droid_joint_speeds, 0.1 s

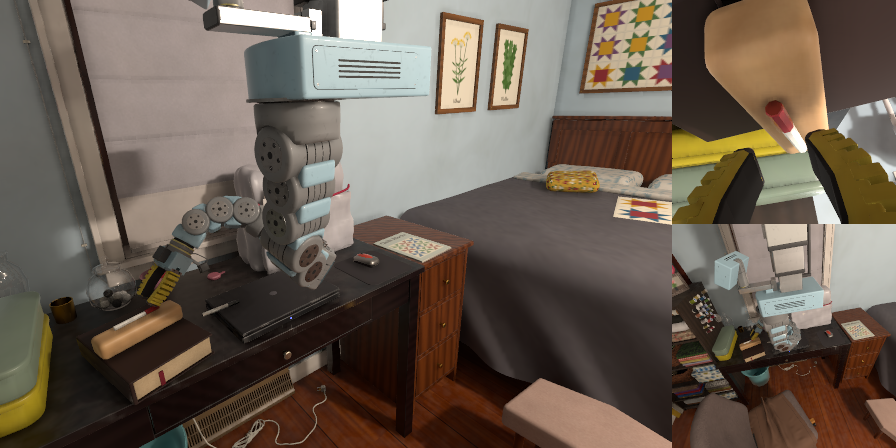R joints 77 6 28 32 109 -31 140, 380 -334 142, 70 16 -70, -25 97 -3, 34. Torso joints 418. Base. Camera 470 586 596, -57 -76 -32, -79 61 -3

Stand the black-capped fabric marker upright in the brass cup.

[0.46, 0.02, -0.11, 0.09, -0.52, -0.02, 0.31, 0.64, 0.006, 0.000, 0.000, 0.00]
